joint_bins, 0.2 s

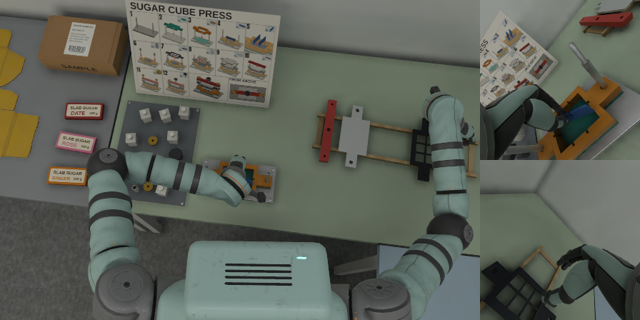R joints 41 51 -13 72 144 137 -137, 514 -538 119, 0 0 -100, -15 -99 0, 54, tips 13 6 105, 18 72 106, 4 73 105. L joints 72 36 -88 118 64 -104 132, 401 42 56, -7 5 -100, -100 5 7, 0, tips 11 -35 104, 14 -44 105, 5 -38 53. Torso joints 264. Base. Camera 83 21 1234, 29 1 -96, 4 -100 0

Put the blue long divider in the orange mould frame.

128 128 128 128 128 128 128 170 128 128 128 128 128 128 128 128 128 125 126 124 132 116 120 138 0 128 128 128 128 128 128 128 128 128 128 128 128 128
